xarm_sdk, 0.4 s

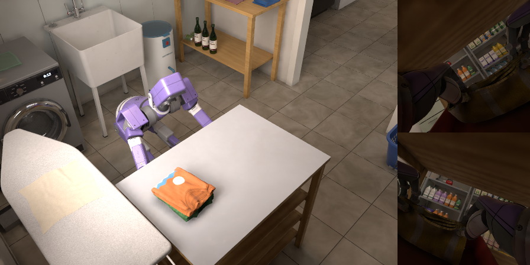R 838 -51 604, 68 30 -67, 70 -1 71, 5, tips 16 31 126, 22 52 126, 7 52 127, -13 47 122. L 836 101 602, 71 -3 -70, -70 1 -71, 1, tips 17 -36 125, 21 -53 126, 8 -52 127, -13 -47 121. Base. Camera 1569 -947 2102, -55 49 -67, 69 73 -3
right.set_servo_cartesian([838.3, -51.0, 603.6, 133.0, -12.6, 102.5])
right.set_gripper_position(48)
right.move_thumb(16.4, 31.3, 125.6)
right.move_index(22.4, 51.8, 126.1)
right.move_middle(7.3, 51.7, 126.7)
right.move_ring(-12.6, 46.8, 121.8)
left.set_servo_cartesian([836.3, 100.8, 602.4, -134.6, -1.0, -91.6])
left.set_gripper_position(7)
left.move_thumb(16.5, -36.5, 125.5)
left.move_index(21.2, -52.8, 126.0)
left.move_middle(8.2, -51.7, 126.8)
left.move_ring(-12.8, -47.3, 121.4)
base.move(0.0, 0.0, 0.0)

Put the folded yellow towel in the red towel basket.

right.set_servo_cartesian([820.7, -51.4, 591.8, 136.6, -13.7, 101.8])
right.set_gripper_position(0)
right.move_thumb(19.4, 71.9, 106.2)
right.move_index(17.7, 26.4, 113.3)
right.move_middle(4.7, 38.8, 118.7)
right.move_ring(-12.6, 46.6, 121.7)
left.set_servo_cartesian([818.5, 100.9, 590.9, -137.8, -1.1, -91.5])
left.set_gripper_position(0)
left.move_thumb(20.1, -76.5, 104.8)
left.move_index(19.1, -30.5, 115.1)
left.move_middle(4.7, -38.0, 119.3)
left.move_ring(-12.6, -47.5, 121.9)
base.move(0.1, 0.1, 0.0)
